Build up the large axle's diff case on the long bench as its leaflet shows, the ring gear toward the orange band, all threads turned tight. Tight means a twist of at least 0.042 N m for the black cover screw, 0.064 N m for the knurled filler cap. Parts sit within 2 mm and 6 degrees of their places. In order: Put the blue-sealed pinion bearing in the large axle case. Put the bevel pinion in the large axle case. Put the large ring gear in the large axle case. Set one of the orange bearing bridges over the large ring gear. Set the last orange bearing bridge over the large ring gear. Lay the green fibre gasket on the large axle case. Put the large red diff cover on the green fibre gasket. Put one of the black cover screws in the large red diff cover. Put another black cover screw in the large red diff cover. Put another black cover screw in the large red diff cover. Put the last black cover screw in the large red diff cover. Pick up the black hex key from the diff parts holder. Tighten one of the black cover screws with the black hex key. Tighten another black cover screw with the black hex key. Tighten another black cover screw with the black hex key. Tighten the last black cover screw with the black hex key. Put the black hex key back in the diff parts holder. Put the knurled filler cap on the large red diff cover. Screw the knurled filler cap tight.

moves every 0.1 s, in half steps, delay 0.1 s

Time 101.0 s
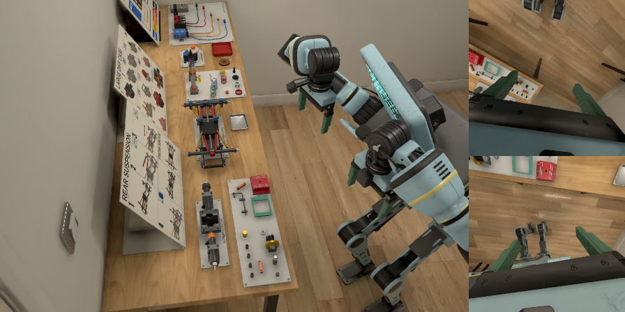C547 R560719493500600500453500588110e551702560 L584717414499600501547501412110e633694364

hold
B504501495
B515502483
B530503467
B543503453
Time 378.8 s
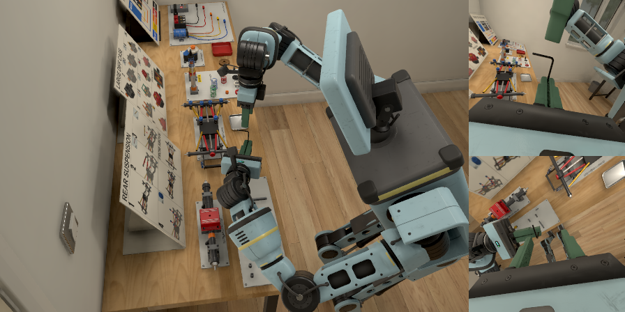C547 R509712488496600493521508597056e534689557 L510731478520513597598497480002e542755369

R484502582483498515500e556536581 L495556474443492503500
R486504572485498511500 L497558475443490503500
R491502555488498508500 L495556474443490503500
R493502534493500506500 L495556474443490503500
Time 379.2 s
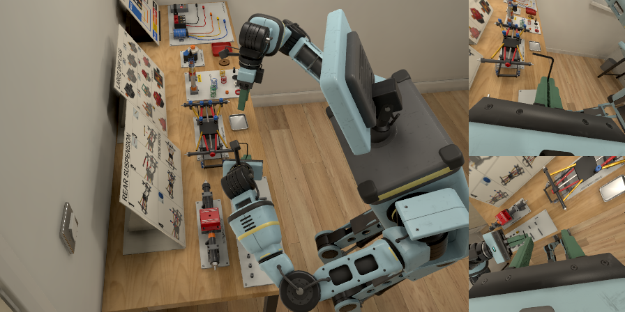C547 R506712505486597480518522596056e546697574 L509743473513552584599492489002e538739363

R497502518497500503500 L497558475443490503500
R499502508 L498558473443490503500
R499500502 L497558475444490501500
L495560474444490501500
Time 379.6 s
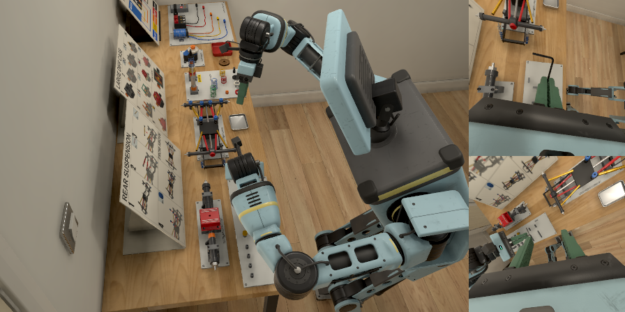C547 R505712510483596476517527595056e550700578 L508755467506583556600493501002e534726367

L497562475443492503500
L496564477445492504500
L498570478447492503500
L498566482462494502500
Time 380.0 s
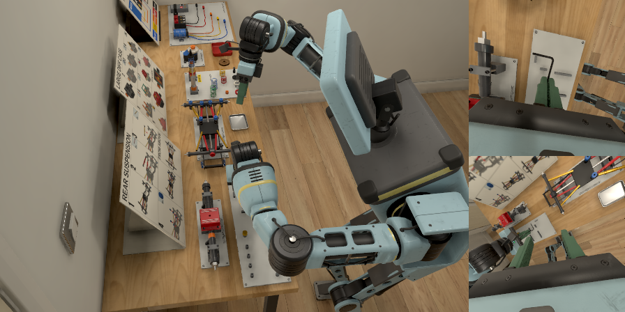C547 R505712510484596476517526595056e549700578 L507769462502599517599497510002e531718380

L499552491482496502500
L501536498
L500520500
L500508500
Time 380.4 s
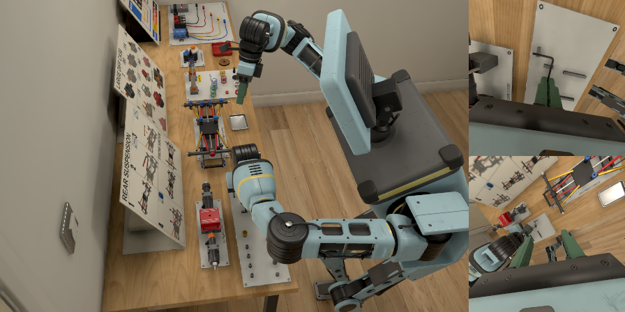C547 R505712510484596476517526595056e549700578 L507781459500600499599500514002e531720387

hold
hold
hold
L500504500
L501508503501500498500
